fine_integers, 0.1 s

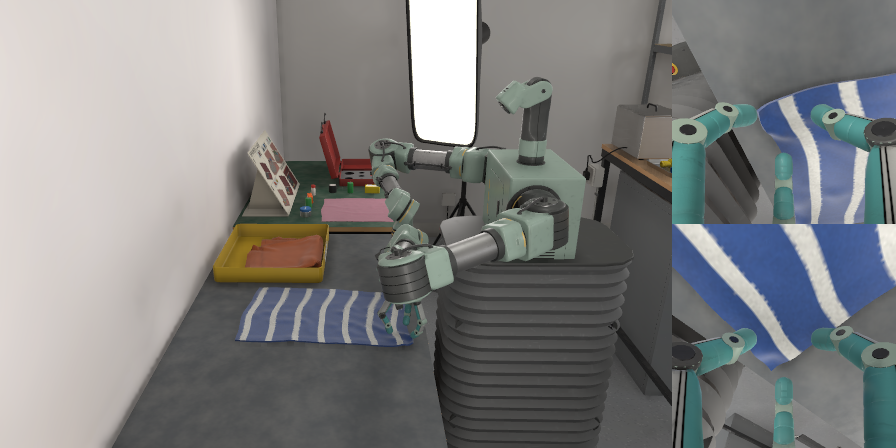R 338 -113 749, 4 0 -100, 26 -97 1, 55, tips 0 -36 146, 31 18 146, -31 18 146. L 338 122 749, 3 0 -100, 97 26 3, 54, tips 0 35 147, 30 -18 146, -30 -18 147. Base. Camera 438 1414 1542, 5 -93 -37, -100 -5 -2
33773,-11264,74947,31086,4093,566,5510,0,-3568,14611,3092,1779,14624,-3056,1766,14644,33806,12187,74863,18976,24687,302,5445,0,3527,14653,3049,-1775,14636,-3025,-1783,14695,0,0,0

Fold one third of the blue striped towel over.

33894,-11472,76384,31086,4074,552,5476,0,-3549,14608,3111,1784,14645,-3080,1772,14640,33931,12500,76242,18986,24705,304,5473,0,3536,14706,3041,-1767,14643,-2999,-1780,14694,5,-10,0
